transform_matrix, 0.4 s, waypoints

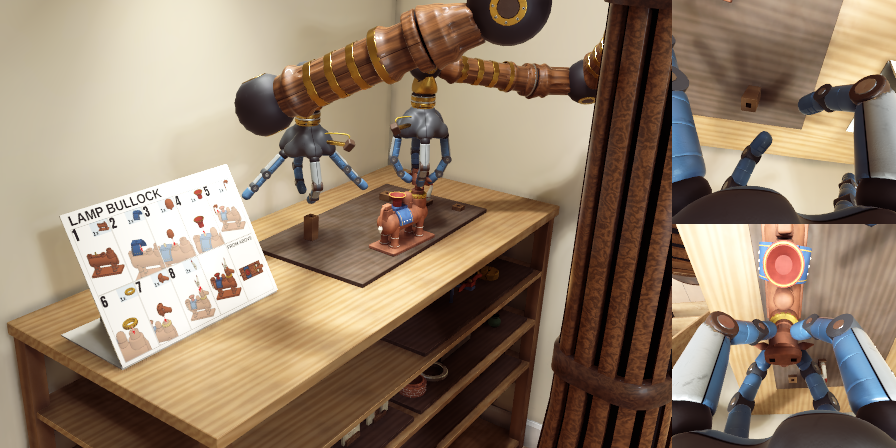R 584 -149 1034, -1 1 -100, 79 -62 -1, 34, tips 0 -26 177, 24 0 176, 0 28 178, -30 0 178. L 699 119 1011, 0 0 -100, -92 40 0, 53, tips 0 36 166, 144 0 159, 0 -36 166, -146 0 158. Base. Camera -652 1270 1654, 68 -63 -37, -67 -74 2
right matrix: 0.618 0.786 -0.008 0.584 0.786 -0.618 0.005 -0.149 -0.001 -0.010 -1.000 1.034; gripper: 0.034; thumb: 0.000 -0.026 0.177; index: 0.024 0.000 0.176; middle: 0.000 0.028 0.178; ring: -0.030 0.000 0.178
left matrix: -0.401 -0.916 0.001 0.699 -0.916 0.401 0.002 0.119 -0.002 0.000 -1.000 1.011; gripper: 0.053; thumb: 0.000 0.036 0.166; index: 0.144 0.000 0.159; middle: 0.000 -0.036 0.166; ring: -0.146 0.000 0.158
base: 0.000 0.000 0.000

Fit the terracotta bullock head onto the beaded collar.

right matrix: 0.616 0.788 -0.011 0.583 0.788 -0.616 0.008 -0.148 -0.001 -0.013 -1.000 1.028; gripper: 0.019; thumb: 0.000 -0.023 0.176; index: 0.019 0.000 0.174; middle: -0.003 0.018 0.174; ring: -0.018 0.003 0.174
left matrix: -0.400 -0.916 0.001 0.699 -0.916 0.400 0.002 0.119 -0.002 0.000 -1.000 1.011; index: 0.147 0.000 0.156; middle: 0.000 -0.037 0.167
